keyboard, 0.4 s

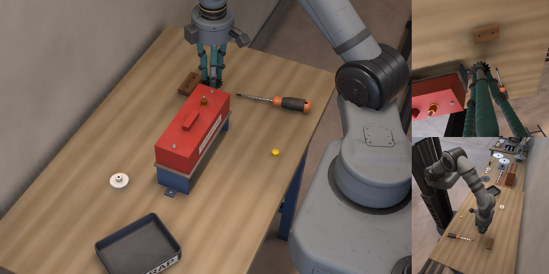R 19 960 1075, 0 100 -1, -8 1 100, 26. Base. Camera 1059, 0 74 67, 100 0 0

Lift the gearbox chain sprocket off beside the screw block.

> d5 f63 w26 x10
